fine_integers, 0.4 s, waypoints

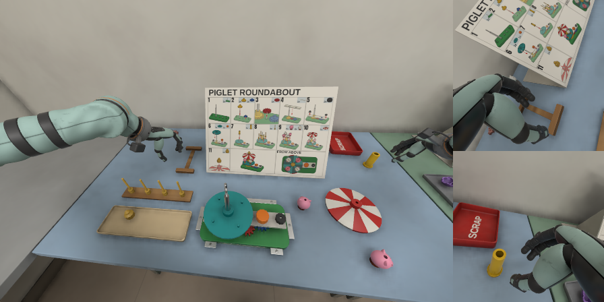R 699 -431 82, 19 34 -92, 87 -50 0, 33, tips 12 17 104, 20 62 105, 5 62 105. L 570 277 127, 0 -1 -100, -89 45 0, 41, tips 12 -13 104, 20 -66 105, 6 -66 105. Base. Head 11 26. Camera 234 20 468, 72 17 -67, 18 -98 -5
69905,-43117,8222,-25100,-14491,-4989,3272,1224,1661,10429,2049,6234,10520,548,6151,10493,56958,27736,12670,16361,-26719,93,4068,1224,-1260,10443,2043,-6592,10523,557,-6584,10505,0,0,0,1895,4567

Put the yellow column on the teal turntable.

69431,-43278,8530,-25083,-14505,-5074,3304,1151,1640,10461,2067,6294,10491,551,6157,10489,56457,27575,13032,16385,-26769,112,4113,1233,-1249,10444,2045,-6617,10523,553,-6607,10502,1818,1090,0,1895,4568
